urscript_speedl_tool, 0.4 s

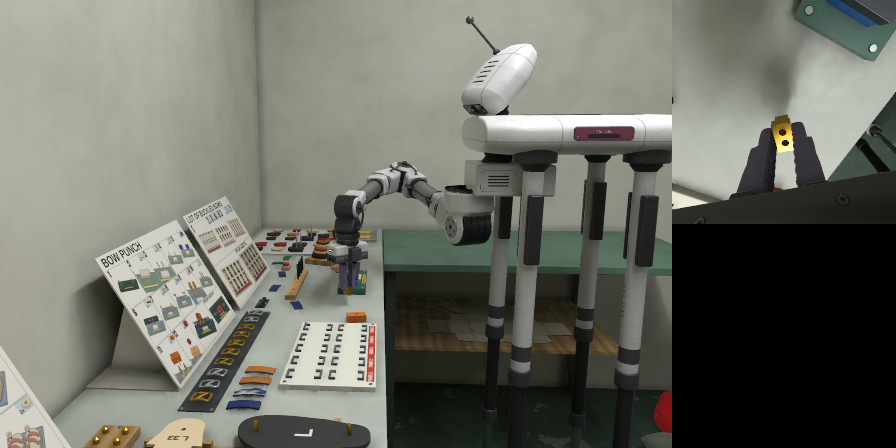R 31 456 1497, 0 100 -2, 82 1 57, 17. Base. Camera 516, 0 18 98, 100 1 0

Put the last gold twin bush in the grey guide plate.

speedl(in_tool([0.163, 0.151, -0.094, 0.12, -0.12, -1.05]), a=5)
rq_move(255)
set_base([0.000, 0.000, 0.000])
